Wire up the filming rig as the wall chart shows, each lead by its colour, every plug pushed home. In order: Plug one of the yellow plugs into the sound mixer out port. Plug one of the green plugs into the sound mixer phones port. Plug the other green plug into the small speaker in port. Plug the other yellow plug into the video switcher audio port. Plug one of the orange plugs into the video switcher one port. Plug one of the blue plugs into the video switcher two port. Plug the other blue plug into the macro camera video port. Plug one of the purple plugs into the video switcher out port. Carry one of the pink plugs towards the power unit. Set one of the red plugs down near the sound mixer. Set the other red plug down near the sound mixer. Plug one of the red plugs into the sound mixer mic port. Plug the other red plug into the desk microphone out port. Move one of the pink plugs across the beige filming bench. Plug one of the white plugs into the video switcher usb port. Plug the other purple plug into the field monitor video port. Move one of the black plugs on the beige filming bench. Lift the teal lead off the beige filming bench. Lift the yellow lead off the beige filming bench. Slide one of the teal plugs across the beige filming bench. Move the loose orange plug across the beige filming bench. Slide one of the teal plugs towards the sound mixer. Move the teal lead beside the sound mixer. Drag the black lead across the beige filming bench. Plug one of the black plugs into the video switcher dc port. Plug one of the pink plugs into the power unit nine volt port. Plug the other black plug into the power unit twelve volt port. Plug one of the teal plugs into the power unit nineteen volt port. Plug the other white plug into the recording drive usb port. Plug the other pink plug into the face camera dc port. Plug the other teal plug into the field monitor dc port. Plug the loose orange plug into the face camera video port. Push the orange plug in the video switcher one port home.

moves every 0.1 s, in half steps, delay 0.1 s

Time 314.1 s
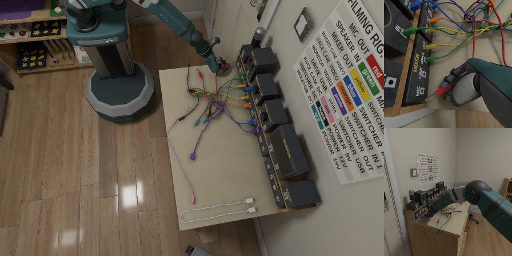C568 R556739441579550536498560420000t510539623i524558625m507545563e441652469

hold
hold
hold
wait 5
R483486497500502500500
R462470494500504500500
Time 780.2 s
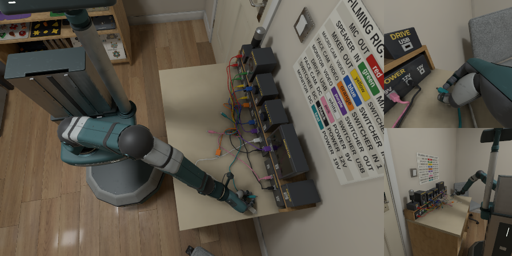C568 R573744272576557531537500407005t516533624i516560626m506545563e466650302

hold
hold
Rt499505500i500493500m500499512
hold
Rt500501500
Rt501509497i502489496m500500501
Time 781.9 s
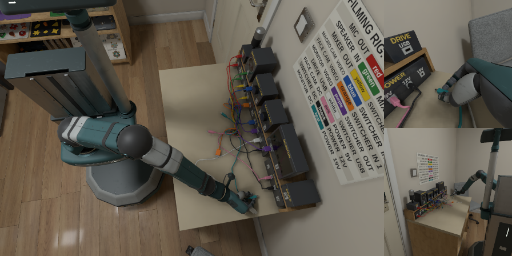C568 R574742271576558531537502407000t515535624i516556626m507544566e465649302

R548492482533516515500t501513496i502488496
R549494484530516515500t502515495i503486495m500501498
R544494491520510509500t502518494i503483493
R538498499t503519493i503480492
R522500501502500501500t503521491i503478490
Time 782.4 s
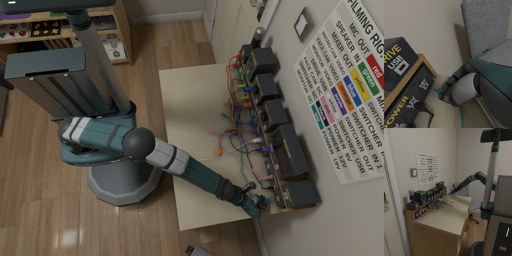C568 R585739268574557536524528407000t515535624i517556626m507545563e469655301

Rt503519492i503480491
Rt503512496i500487495
Rt504510497i500489495
Ri499489496
Ri501489496
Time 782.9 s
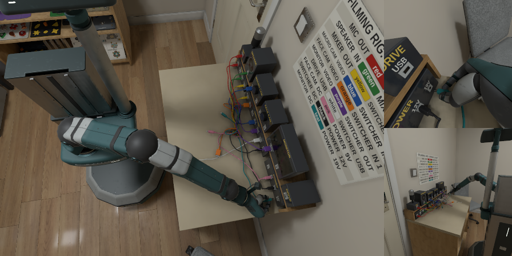C568 R588739268574557537524529407000t515535624i517556626m507545563e470657301

hold
hold
R506500501498498499500t502512496i502487495
R512500500495498497500t502513496i502486495
R513500501496496495500
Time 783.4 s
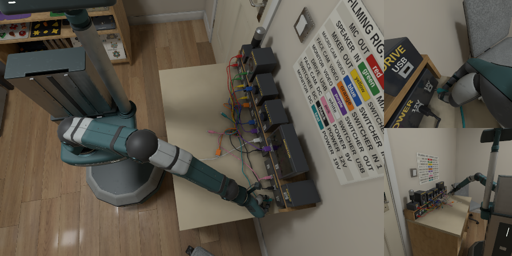C568 R589739268574557537524528407001t516535624i516556626m507545563e470657301

R513498501496498495500t502514496
R512498503
R511500502498498499500
R511500502
R511498502
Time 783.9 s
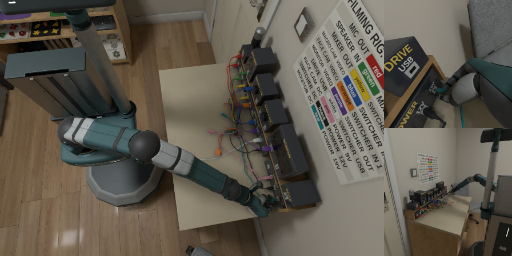C568 R592739268574556536527525407000t516535624i516556626m507545562e472660301

R513500505t503515495i503484494
R515500506t503518493i503481492
R518500506500498500500t503521492i504479491
R518500508t504524490i505476489
R517500507t504526488i505473487
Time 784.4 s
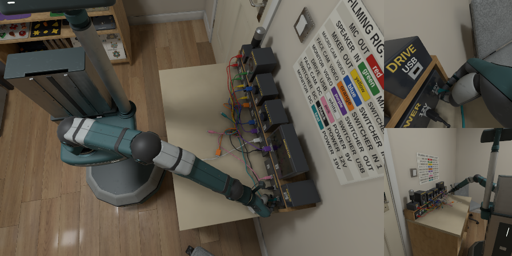C568 R594739268574556537527525407000t515536624i516556626m507545562e473662302

Rt505529487i506471485
R512500507
hold
Rt504522491i504477490
R508500507t501508498i501492498
R506500506t500499500i500501500
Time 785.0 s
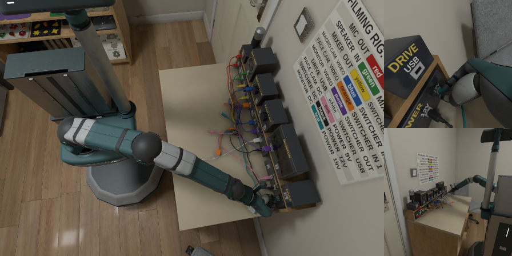C568 R595739269574556537528525407000t515536624i516556626m507545562e473663302

R503500502500500500500t500497500i499502500
R498498499t501494500i500503499
R489492498t500492500i499506499m500499505
R483486497t500496500i500506498m500499504
R475478495500502500500i500504499m500499508
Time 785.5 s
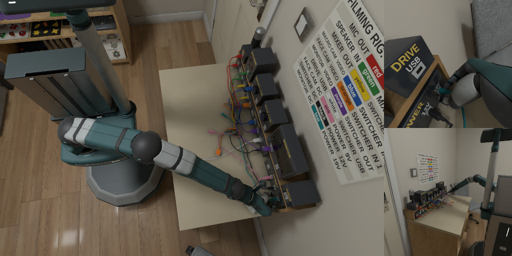C568 R594738269574556537528525407009t515530624i515563625m507544565e473662302

R466476494i500501500m500500505
R458472496500502500500i500499501
R453470498500502500500m500500502
R452470500500502500500m499500502
R458474501500502500500m499500502
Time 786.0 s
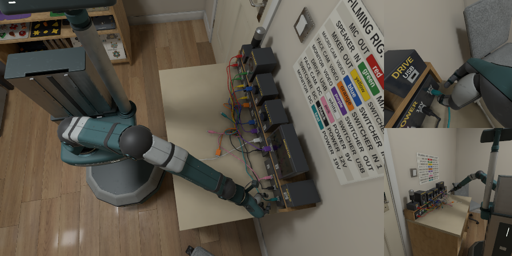C568 R584731268575556535526525406010t515529624i515565626m507544571e467651302

R474484501m500500502
Rm500500502
hold
hold
R500500500
hold
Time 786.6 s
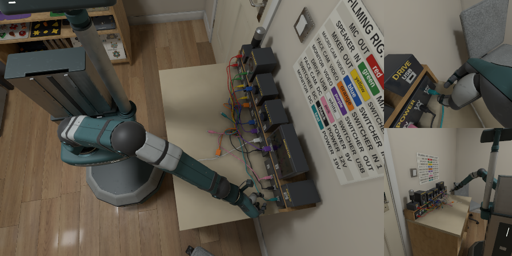C568 R580728268575556535525525406010t515529624i515564626m506543574e463645303

R490508494497498498500t500489501i500511500
R472522484487496495500
R457538475477494491500t500491500
R445548470469492489500
R451552473471494490500
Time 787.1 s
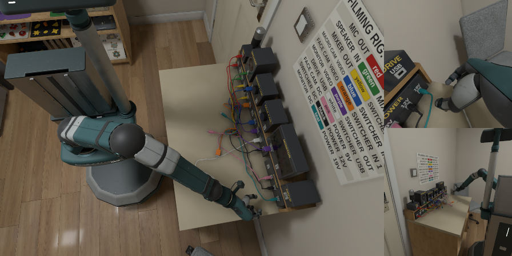C568 R574734264576557530528512405025t515519624i516575626m506544574e462645301

R470552485482496494500
R491542495492498498500
R506528506498498499500
R514512513
R515504518500496500500
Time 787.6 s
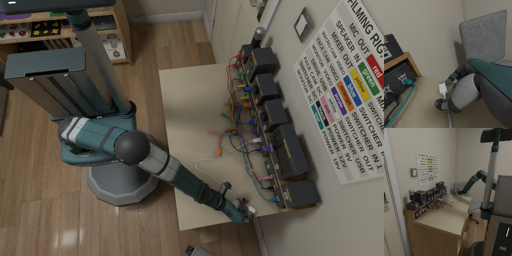C568 R569744262578557526532500405026t515519624i516575626m506544574e464650298

R516500521500496500500
R512500523500496500500
R508500526500496500500
R504500525500496500500t499499501
R502500524500496500500
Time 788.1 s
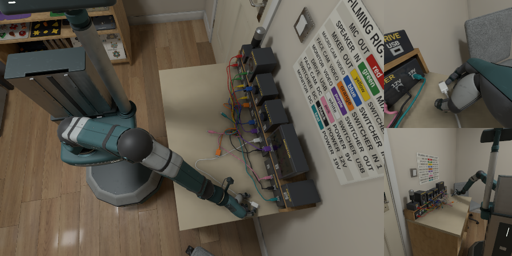C568 R572744267577557529535500406026t516519624i516576626m506544574e466651300

R499500525500496500500
R500500521
Rt498498500
hold
hold
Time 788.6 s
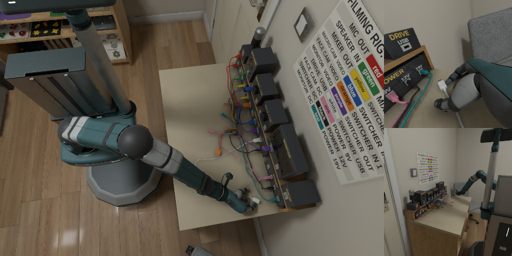C568 R572744272576557531537500407026t516518625i516576626m506544574e466650302

R508500491t498499499
R517500482
R525500485
R525500496
R514500508500498500500
R503500515500498500500
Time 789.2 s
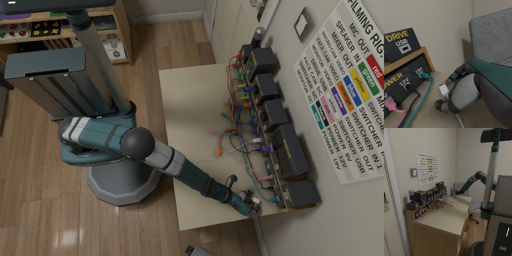C568 R577744270576557530537500407027t515517624i516576626m506544574e467653301

R494500518500498500500t499500500
R493500519500498500500
R491500520500498500500t499500500
R491500520498498499500
R491500520498498499500
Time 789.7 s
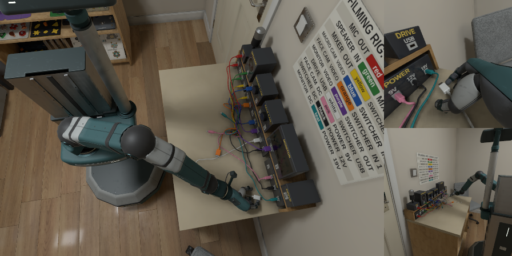C568 R576744274575557532539501408027t515518624i516576626m506544574e467652303

R491500520500498500500
R489500519500498500500
R490500517500498500500
R494502510t500500501
hold
